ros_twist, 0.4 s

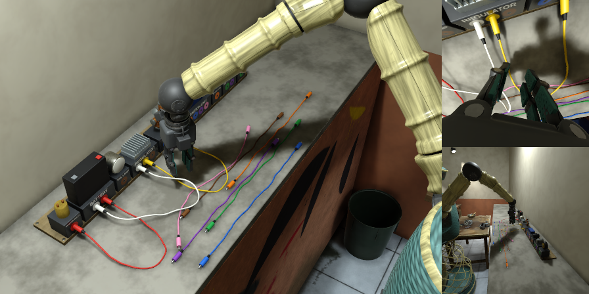R 767 -224 1093, 3 -2 -100, -67 -74 -1, 33. Base. Camera 290 648 2053, 28 -68 -67, -92 -38 0

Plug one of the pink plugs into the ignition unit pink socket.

twist: {linear: {x: -0.108, y: -0.255, z: -0.006}, angular: {x: 0.03, y: 0.01, z: -0.67}}
gripper: {position: 0.033}
cmd_vel: {linear: {x: 0.000, y: 0.000}, angular: {z: 0.000}}
